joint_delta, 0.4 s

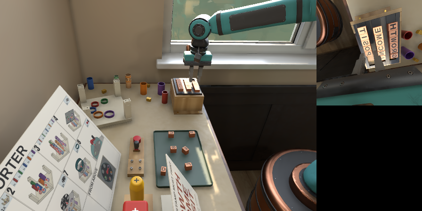R joints 26 6 102 0 72 65, 640 -289 115, 0 -1 -100, 100 -2 0, 24. Camera 871 588 572, -7 -82 -56, -100 6 3

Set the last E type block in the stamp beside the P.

R418485502500515735503
